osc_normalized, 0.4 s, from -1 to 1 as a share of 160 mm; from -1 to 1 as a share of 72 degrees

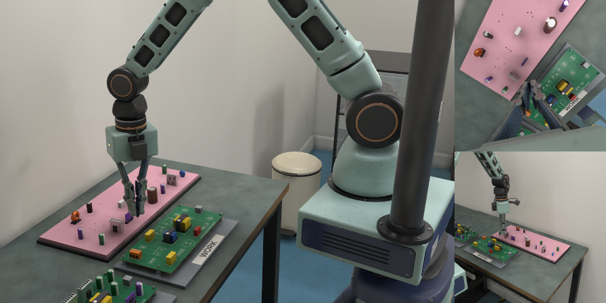R 481 169 69, 1 1 -100, -50 -86 -1, 5. Base. Camera -236 931 630, 49 -78 -39, -85 -53 0

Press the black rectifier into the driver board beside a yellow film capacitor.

[-0.659, 0.119, -0.023, 0.002, 0.000, -0.545, 1.00, 0.000, 0.000, 0.000]
